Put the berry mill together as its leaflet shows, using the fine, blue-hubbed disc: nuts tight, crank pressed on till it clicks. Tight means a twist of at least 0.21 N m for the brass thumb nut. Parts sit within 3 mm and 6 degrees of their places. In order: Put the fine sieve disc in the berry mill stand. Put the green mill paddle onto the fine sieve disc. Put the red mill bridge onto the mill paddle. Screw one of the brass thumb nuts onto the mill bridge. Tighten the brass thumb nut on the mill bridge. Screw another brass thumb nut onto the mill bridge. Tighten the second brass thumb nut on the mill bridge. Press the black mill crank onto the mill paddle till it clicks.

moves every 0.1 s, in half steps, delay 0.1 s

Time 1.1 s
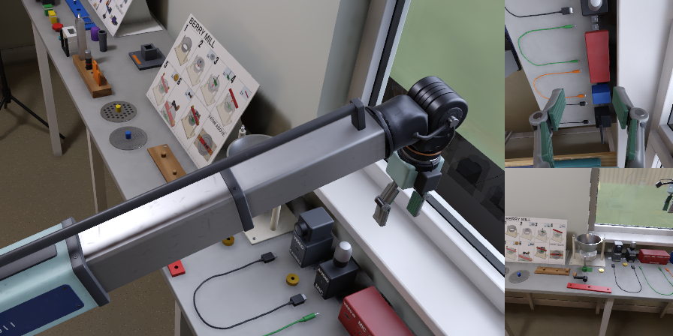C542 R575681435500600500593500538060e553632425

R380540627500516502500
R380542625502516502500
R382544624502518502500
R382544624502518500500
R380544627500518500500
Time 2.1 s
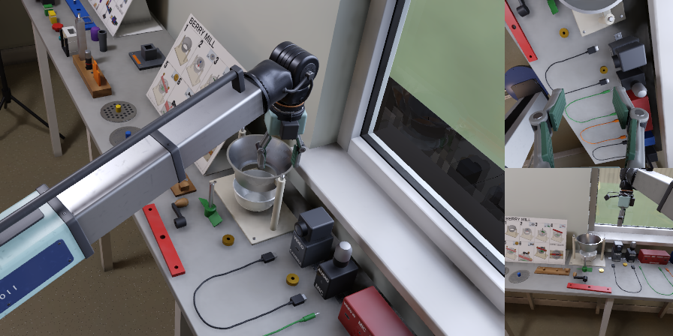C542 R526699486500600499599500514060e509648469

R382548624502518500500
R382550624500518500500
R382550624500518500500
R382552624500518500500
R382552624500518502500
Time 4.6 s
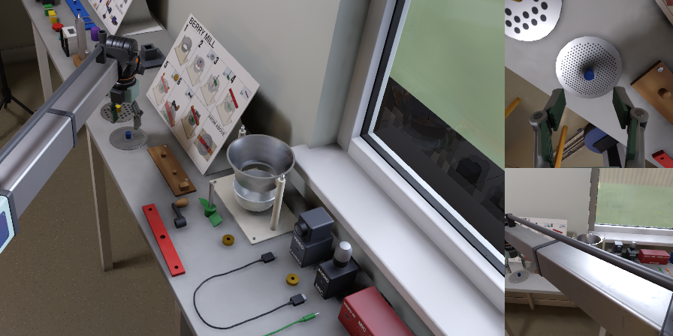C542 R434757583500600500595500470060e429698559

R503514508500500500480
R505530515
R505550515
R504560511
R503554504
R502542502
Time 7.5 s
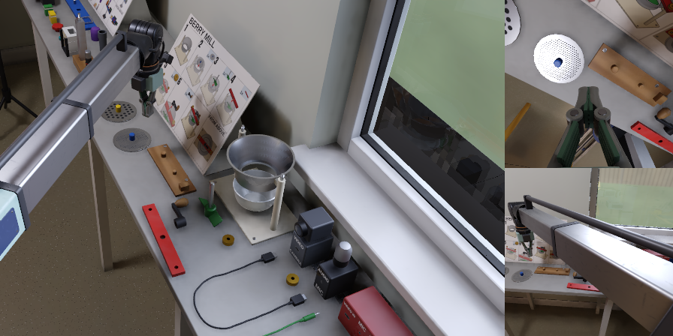C542 R454737572500600501587500451000e447680548

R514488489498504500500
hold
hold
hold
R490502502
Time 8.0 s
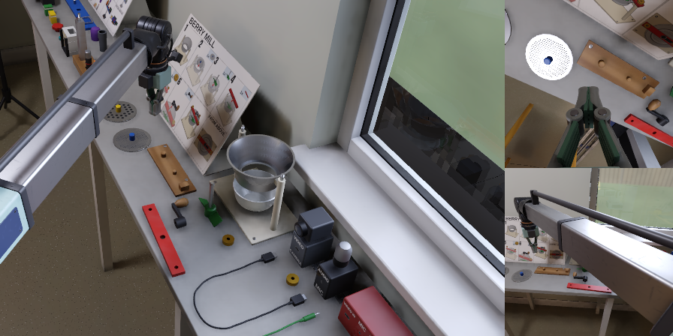C542 R456735571500600500586500450000e449679547

R479506506500502500540
R460526515500510500540
R444548526500520500540
R428574539500530500540
R421590546500538500529
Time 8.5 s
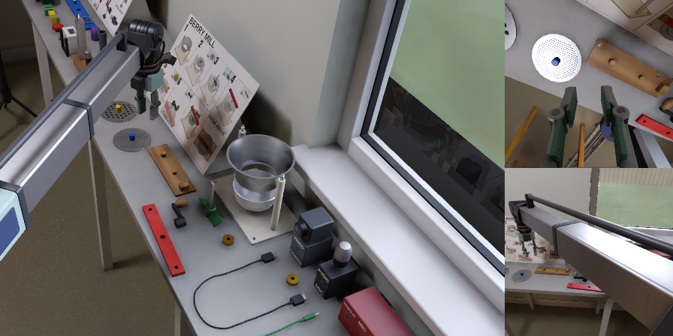C542 R448741574500600500582500442048e441685550

R427592545500538500500
R438586539500532500500
R457566530500522500500
R473548519
R488526510
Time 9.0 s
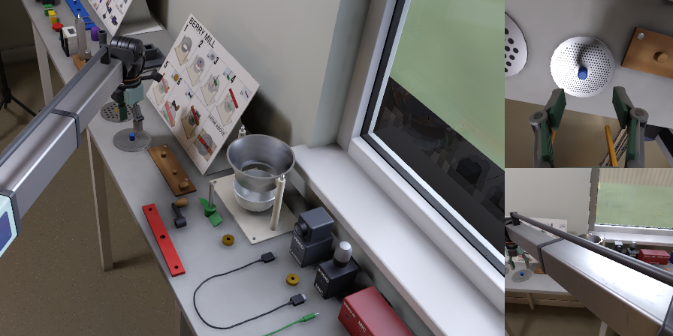C542 R436757582500600499568499427060e431699557

hold
hold
R498502500
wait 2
R507510507500500500480
R513522514
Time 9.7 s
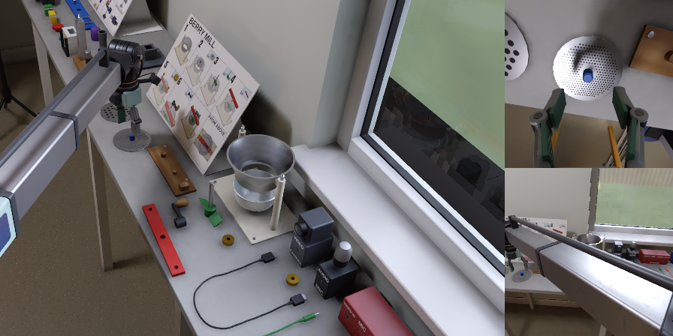C542 R436759582500600500568500427060e431700558

R513538514
R508548509
R503546504
R502538502
R500524500
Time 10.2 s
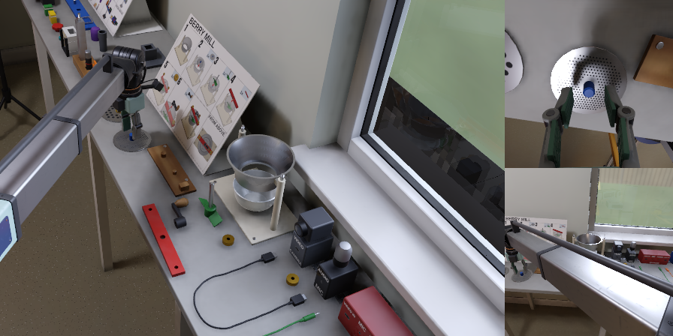C542 R437767584500600500568500427040e432708560

hold
hold
hold
hold
R500500500500500500460
hold
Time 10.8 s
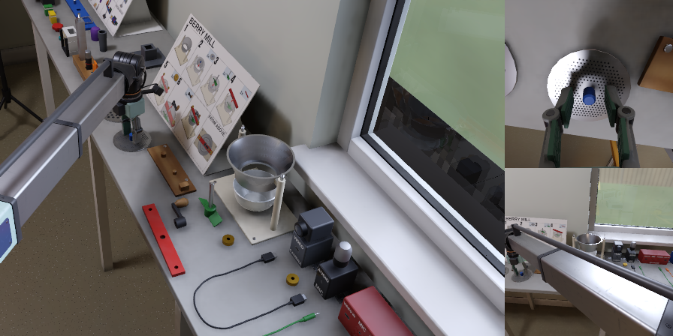C542 R437769584500600500568500427040e432709560

hold
hold
hold
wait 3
R500484500
R502464500
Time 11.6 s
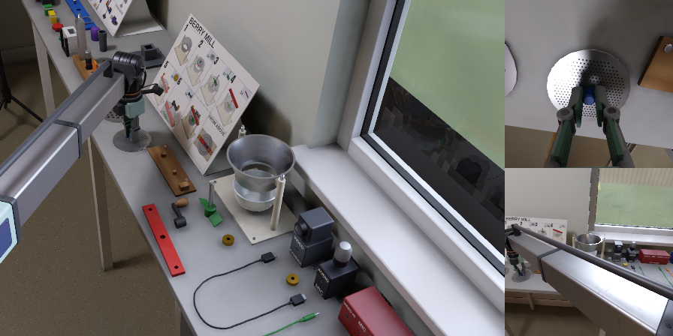C542 R437769584500600500568500427015e432709560

R511426494
R524394484500502500500
R547374465500506500500
R572368449500508500500
R594376433500510500500
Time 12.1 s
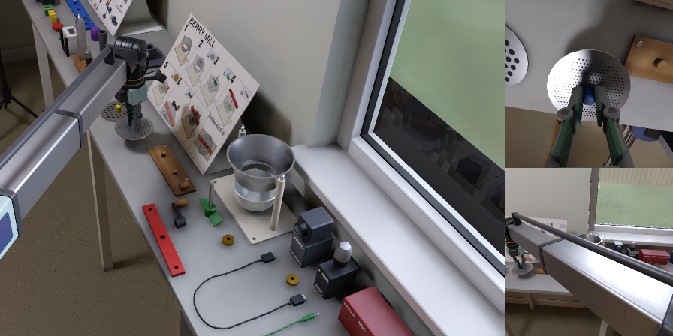C542 R442751581500600500567500425015e438691556

R609388424500512500500
R617400417500512500500
R623410412500512500500
R628420409500512500500
R632426406500512500500
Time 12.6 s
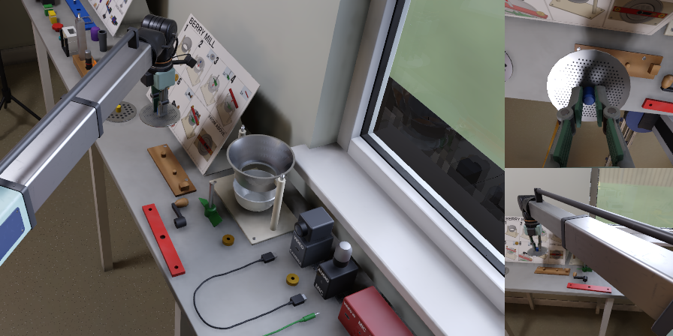C542 R465730565500600500560500420015e459673540

R634434406500512500500
R637438403498514500500
R639448403498514500500
R641454400500512500500
R641466400500512498500
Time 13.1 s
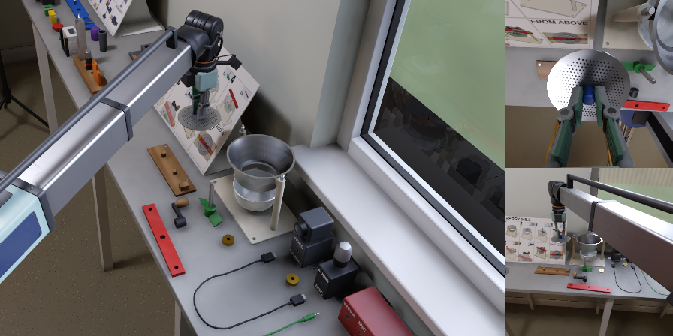C542 R492717546499600500553500415015e483662522

R641478400500512498500
R630500408
R612520420500508500500
R577534444
R547538467
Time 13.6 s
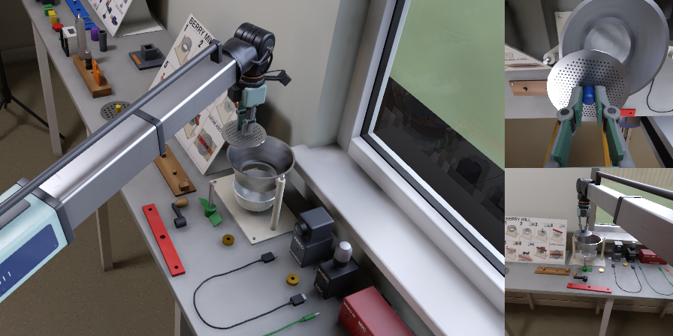C542 R518715527499600500547501412015e505662506

R522528486
hold
R502504498
hold
hold
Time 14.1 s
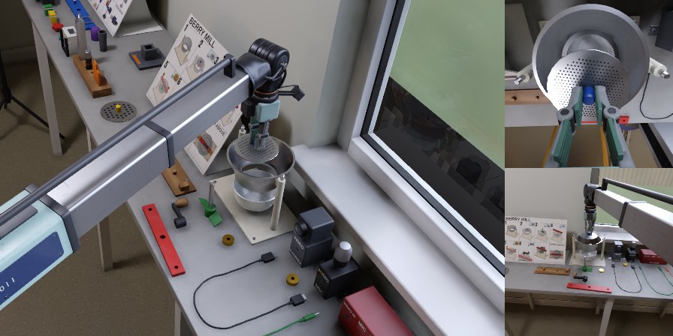C542 R523720524500600500546500411015e507666504

R504514501
R511530502
R519554505
R523572506498500500500
R517580505
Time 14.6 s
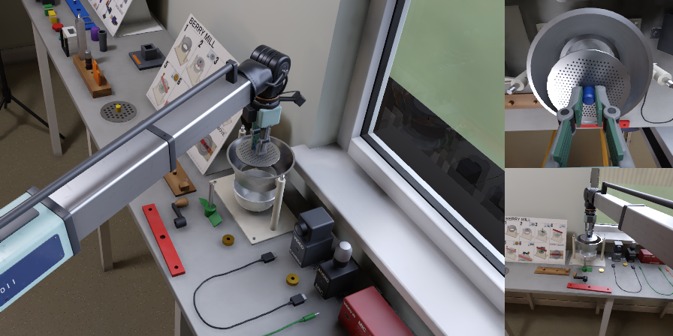C542 R525727525499600500546500411015e510672505

R511578502
R504566501
R502552500
R500538500
R500526500
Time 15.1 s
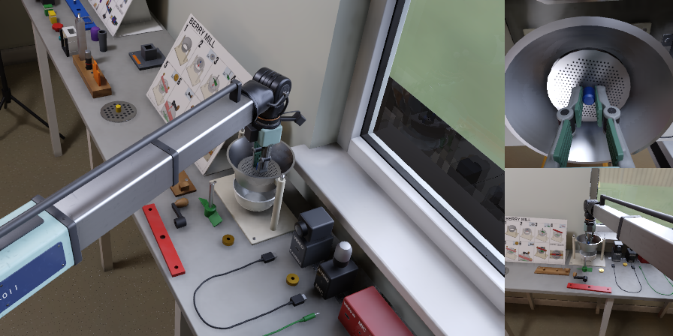C542 R526740525499600499546500411015e511683506

hold
hold
hold
R500502500
hold
R500502500500500500521
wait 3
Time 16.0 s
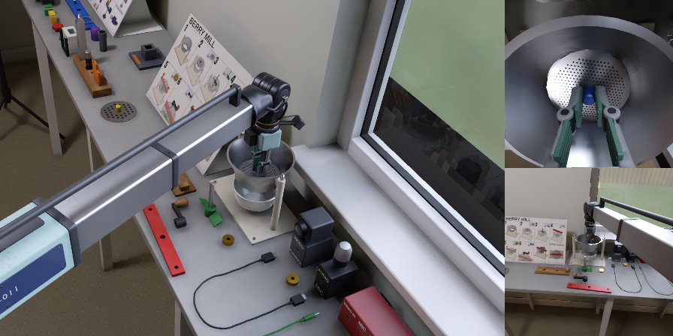C542 R526742525500600499546500411021e511685506

hold
hold
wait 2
R500486500
R498468500
R496434499500500498500
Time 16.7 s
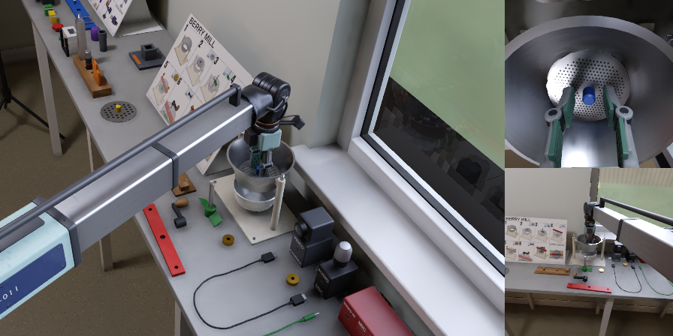C542 R526740525500600499546500411036e511683506

R489408496501500496516
R467398485503500491500
R439406476506502489500
R404438462507502484500
R380472452509502480500
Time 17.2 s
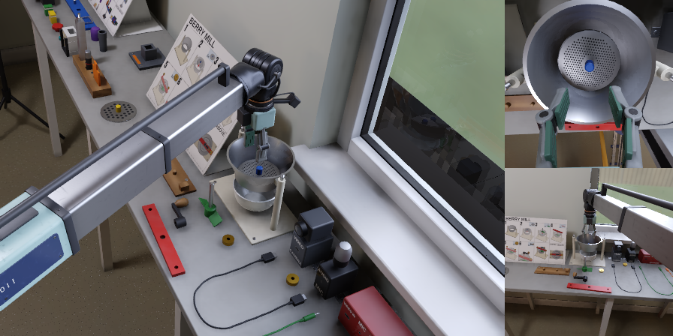C542 R518722522506600502546499411052e500668501

R369518446511502480500
R371554449511502480500
R395580457511502482500
R423592469509500484500
R454580482
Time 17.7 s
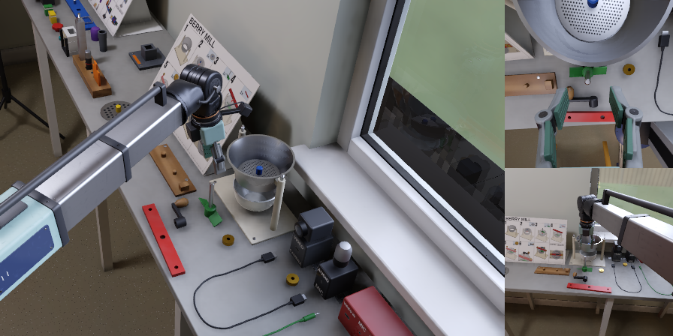C542 R495732513519598509545499410052e471678486

R476562490
R489536498502500498500
hold
hold
hold
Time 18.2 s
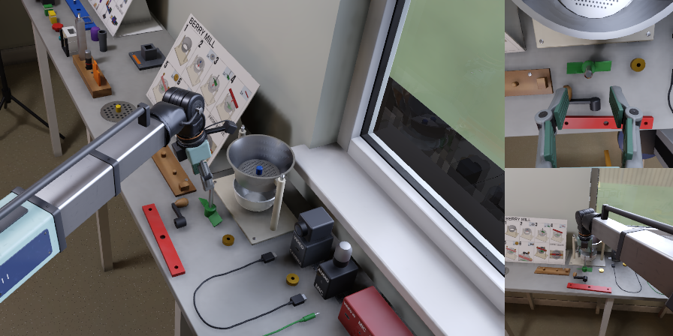C542 R492740512522597511545500411052e466685484

hold
R511506504500500500484
R520512509
R522528510
R520542511500498500500
R516552507
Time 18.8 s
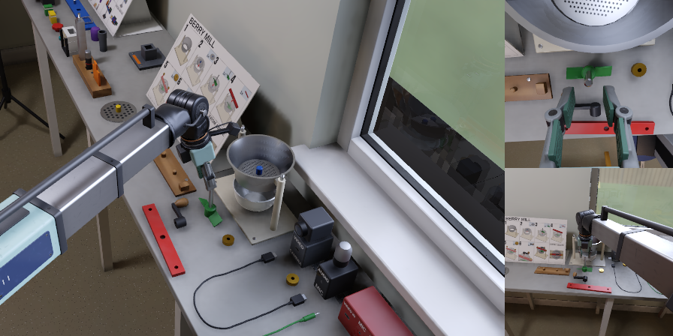C542 R495744513522597510545500411036e469688486

R516554507
R511544506
R507532505
R504518501
R502508500
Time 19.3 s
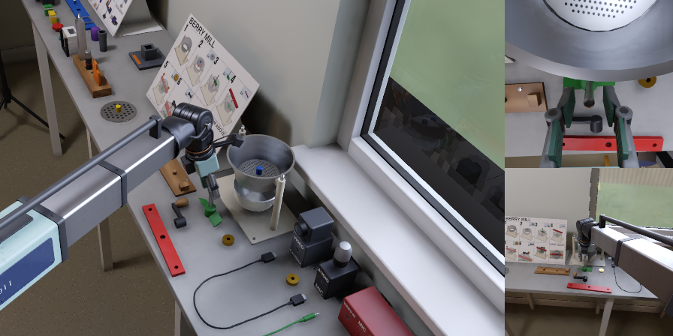C542 R497752514522597511545500411036e471695487

hold
hold
hold
R500500500500500500464
hold
hold
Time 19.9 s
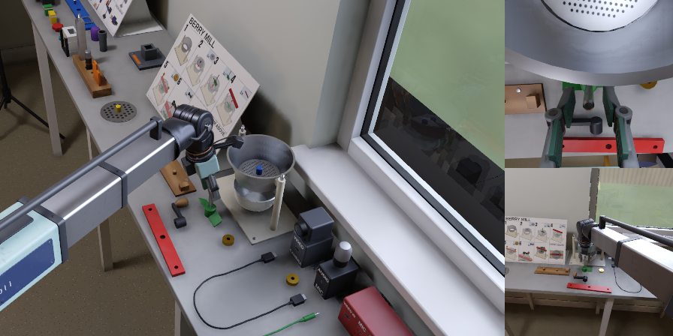C542 R497752514522597511545500411021e471696487

hold
hold
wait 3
R500486500
R500466500
R493430497
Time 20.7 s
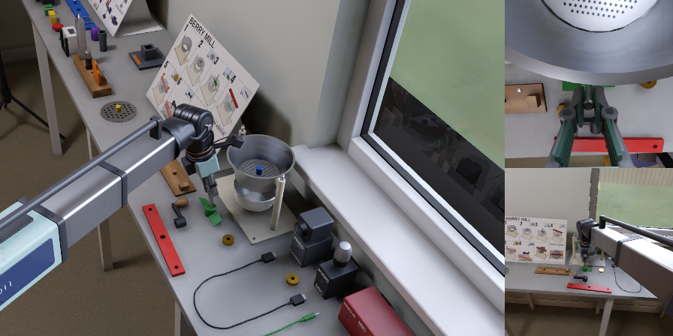C542 R497751514522597511545500411011e471694487

R488396492
R484366491
R488346490
R497338494
R510336500
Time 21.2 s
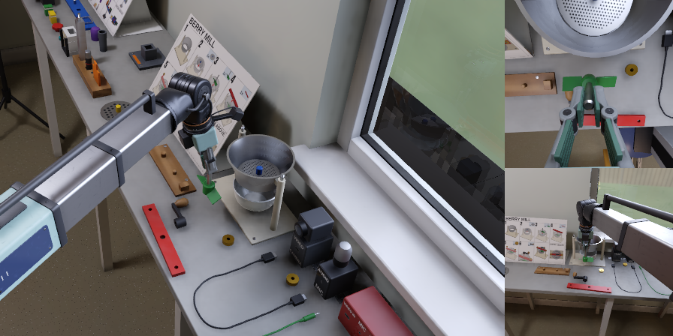C542 R495725512522597511545500411011e469672485

R532342509500498500500
R554356517
R578394527
R598438536
R609498544
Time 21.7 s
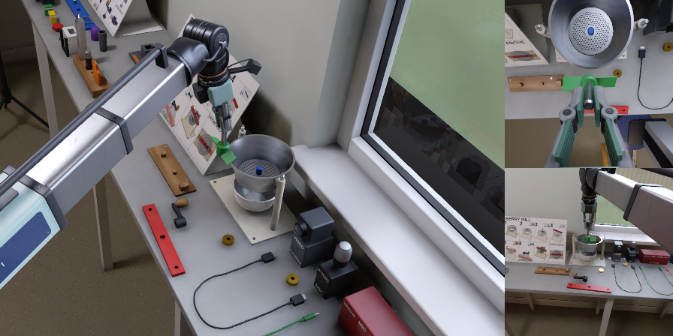C542 R506699516521597511546500411011e480649490

R614548547500498500500
R599582544
R577594535
R549582522
R526560512
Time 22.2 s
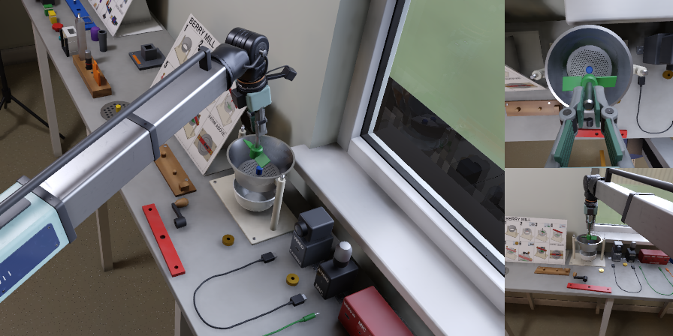C542 R524712524521597511547500412011e497660498

R511534506
hold
hold
R500502500
hold
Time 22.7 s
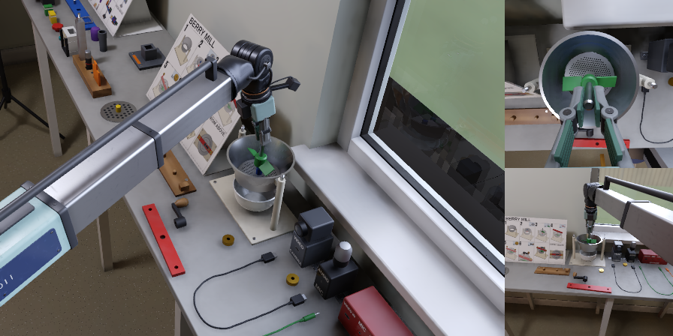C542 R526717525521597511547500412011e499664499

hold
R500502500
R500506500
R500510500
R500512500
R500514500
R500514500
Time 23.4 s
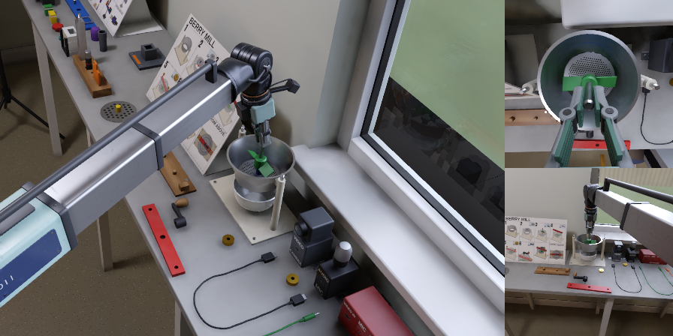C542 R526718525521597511547500412011e499666499

R500514500
R500514500
R500514500
R500514500
R500514500
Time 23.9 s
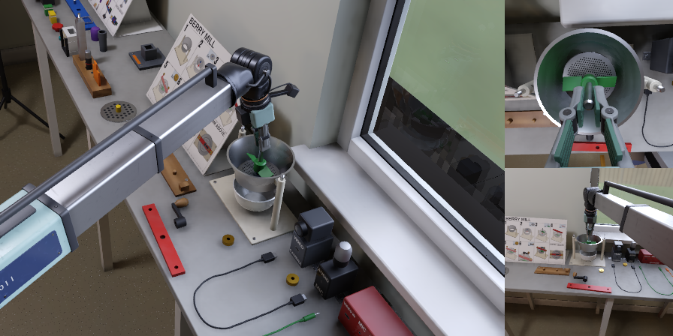C542 R526721525521597511547500412011e499669499

R500514500
R500514500
R500514500
R498512500
hold
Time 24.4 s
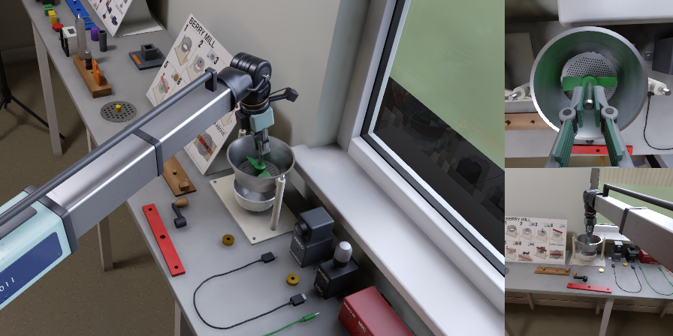C542 R526724525521597511547500412011e499671499

hold
R500500500500500500500
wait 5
R500500500500500500521
hold
hold
hold
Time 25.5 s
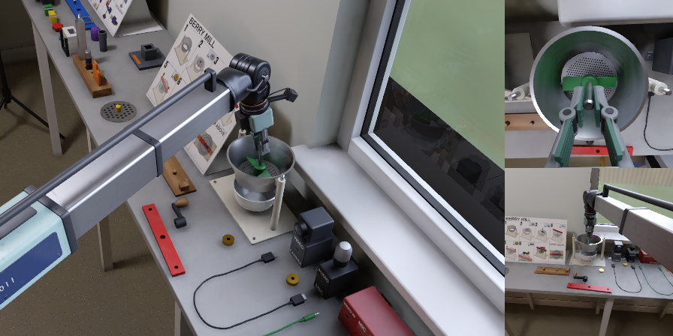C542 R526724525522597511547500412022e498671499

hold
hold
R500486500
R500470500
R500444500
R498428498
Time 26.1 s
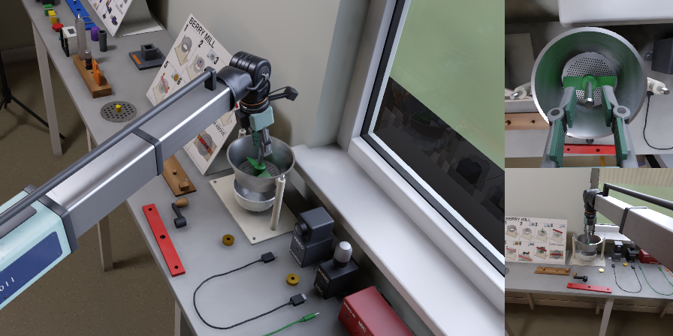C542 R526721525522597511547500412032e498667499

R486432492500498500500
R469450483498494500530
R439488466492476501500
R412522450488456502500
R392554438483432505500
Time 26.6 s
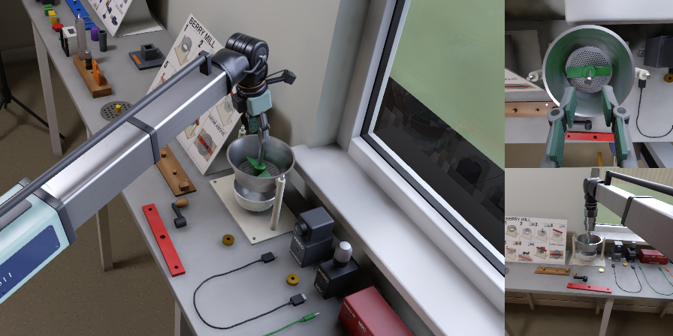C542 R520712522521597511553498415042e492661494

R382576431481416505500
R380590430479404506500
R382600429479400508500
R384604431481398507500
R387608433481398509500
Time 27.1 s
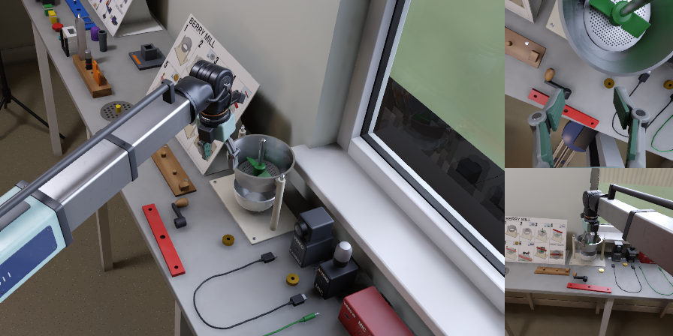C542 R496728508511599507592492462062e474676482

R391612434483398509500
R393612435486400511500
R404608442490416510500
R420596451492434510500
R443574465495458507500
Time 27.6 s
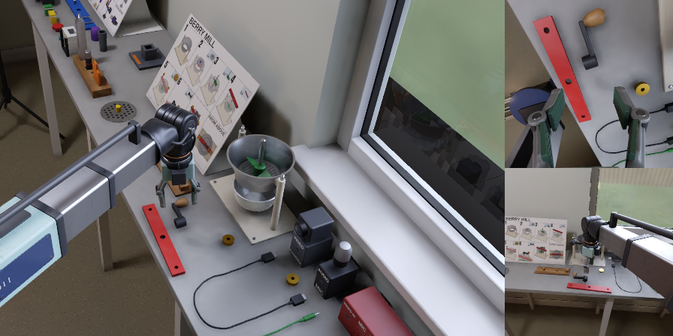C542 R475751495502600501596497528062e460694472

R464554478
R482532489
hold
hold
R500502498500500500500
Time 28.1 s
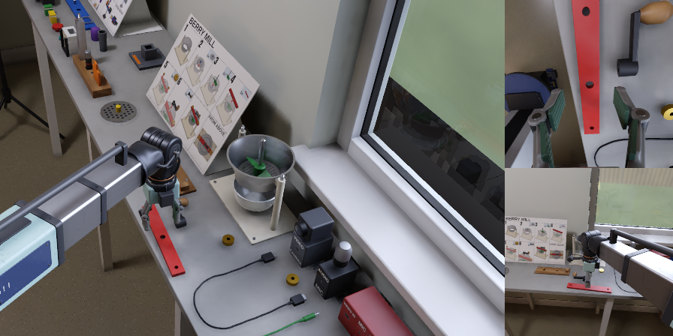C542 R469759491500600500591500541062e456700470

hold
hold
R503512495500500500479
R505526493
R507544493
R505552493500498500500
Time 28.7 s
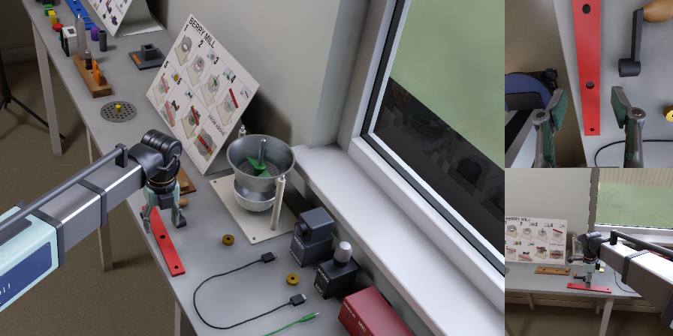C542 R469762490500600500591500541041e457703469

R502548498
R500536498
R500520500
hold
hold
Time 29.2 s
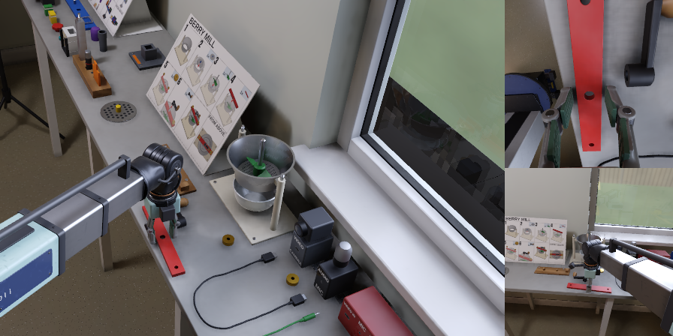C542 R470770490500600500591500542041e457709469

hold
hold
R500500500500500500460
hold
hold
hold
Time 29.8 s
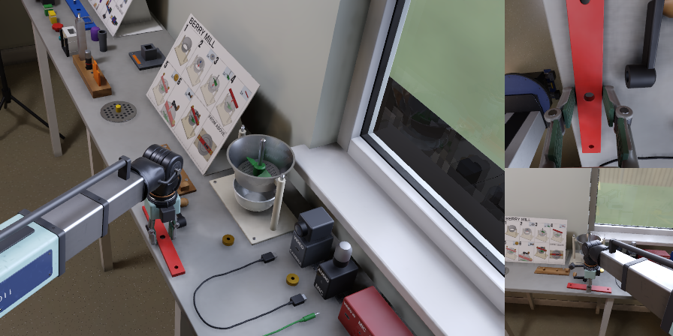C542 R470770490500600500591500542032e457709469

hold
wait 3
R500484500
R500462500
R507422503
R516388509
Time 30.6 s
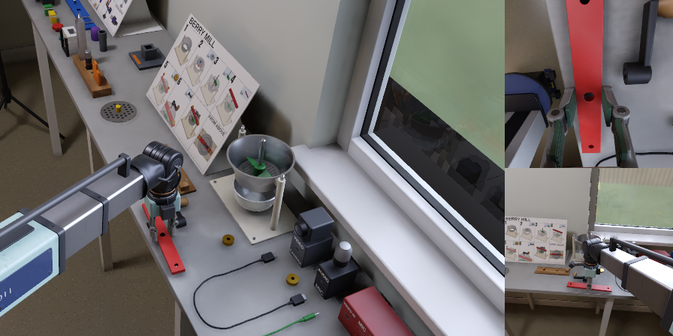C542 R470765490500600500591500542032e457705469

R532360521500498500500
R550348532
R571350544500496500500
R589358555
R605370565500496500500
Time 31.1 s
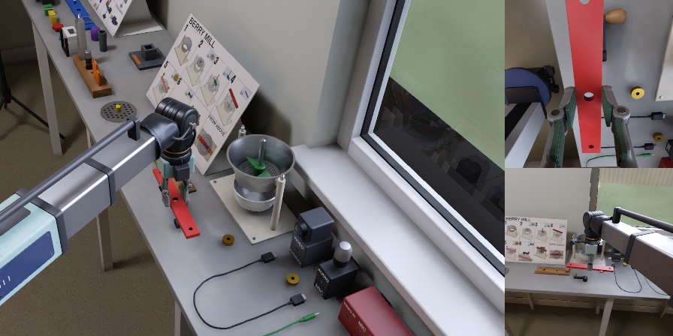C542 R480736497500600500590500543032e467680476

R616382573500496500500
R628396579
R634410582500496500500
R639424585
R639438585500496500500
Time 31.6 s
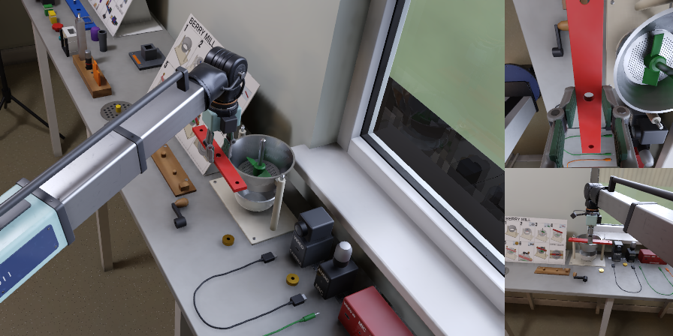C542 R506715512500600500589500546032e491662492

R628458579
R607478567
R573500544
R541514525
R518516511
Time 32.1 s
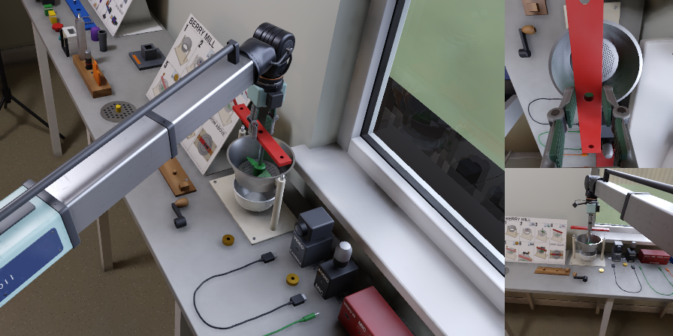C542 R525711525499600500588501547032e510658505

hold
hold
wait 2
R500502500
R500506500500498498500
R500512500
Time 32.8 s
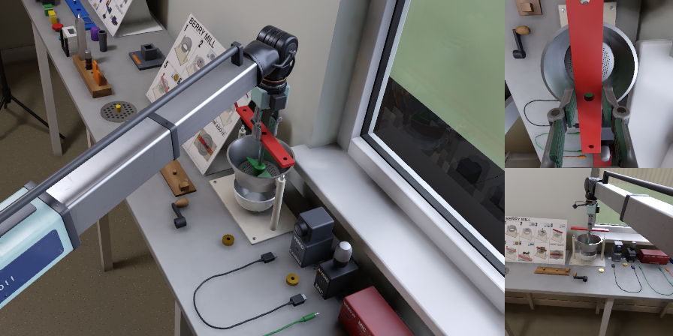C542 R526713525500600500588500547032e511659506

R500514500
R500514500
R500514500
R500516500
R500516500
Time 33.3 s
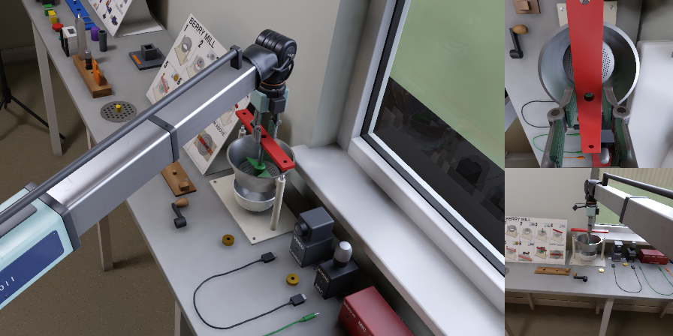C542 R526715525501600500588500547032e511662506

R500516500
R500514500
R500514500
R500514500
R500514500
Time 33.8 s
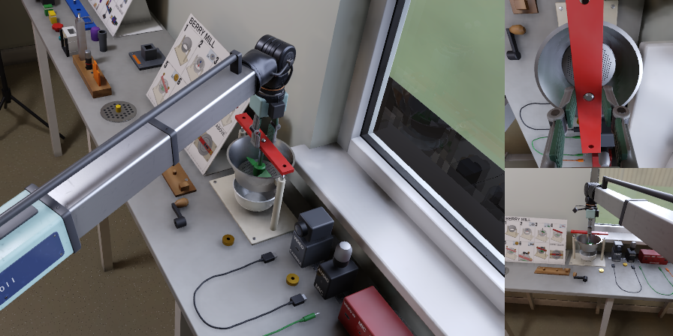C542 R526719525500600500588500547032e511665506

R500514500
R500514500
R500516500
R500516500
R500516500
